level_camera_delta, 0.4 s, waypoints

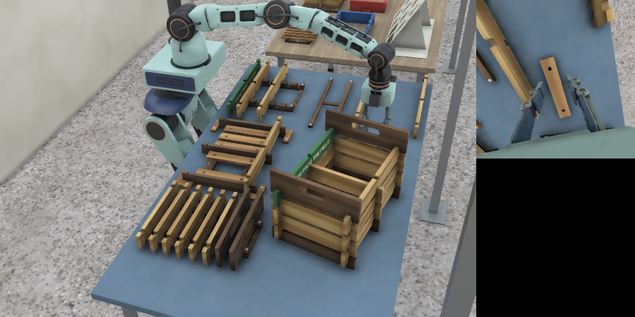R 384 1085 1512, 1 100 -1, 90 -1 -44, 48. Base. Camera 1944, -4 61 79, 100 7 0

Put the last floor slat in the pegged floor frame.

R493537499499497501500 B500500500
